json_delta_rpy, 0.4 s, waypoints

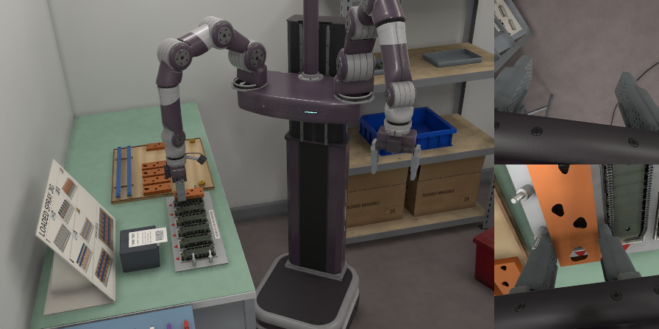R 346 -341 52, -1 0 -100, 81 59 -1, 47. L 375 384 293, 0 0 -100, 0 100 0, 94. Base. Camera 1686 585 1031, -79 -39 -48, -42 91 -5

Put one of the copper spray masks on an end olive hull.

{"right": {"position": {"x": -0.7, "y": -2.3, "z": -11.3}, "grip": 0.39}, "left": {"position": {"x": -0.3, "y": 0.2, "z": 0.0}, "rotation": {"roll": 0.0, "pitch": -0.1, "yaw": 0.0}}, "base": {"forward": -0.1, "left": 0.0, "turn_left": 0.0}}
